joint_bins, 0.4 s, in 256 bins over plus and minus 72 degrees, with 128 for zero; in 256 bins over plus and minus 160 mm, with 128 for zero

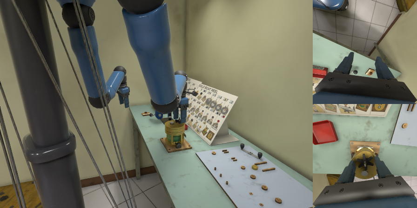R joints -36 27 75 0 -102 -135, 499 88 151, 0 0 -100, -16 -99 0, 58. L joints 43 7 105 0 -104 -45, 390 504 163, 11 10 -99, 2 99 10, 64. Torso joints 787. Base. Camera -166 -581 527, 58 76 -30, 79 -61 -3

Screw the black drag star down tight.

128 128 128 128 128 129 110 128 128 128 128 128 128 174 128 128 128 128
